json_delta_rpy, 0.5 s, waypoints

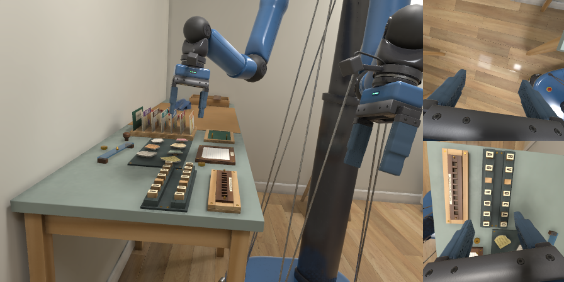R 521 -33 208, 14 12 -98, 95 -30 10, 71. L 429 461 210, 31 9 -95, -45 -87 -23, 94. Base. Camera 896 736 348, -50 -83 -25, -86 50 7

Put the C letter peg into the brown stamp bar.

{"right": {"position": {"x": 38.1, "y": -8.9, "z": -8.5}, "rotation": {"roll": 31.7, "pitch": -7.3, "yaw": -10.0}, "grip": 0.39}, "left": {"position": {"x": -0.1, "y": -0.2, "z": 0.2}}, "base": {"forward": 0.0, "left": 0.1, "turn_left": 0.0}}
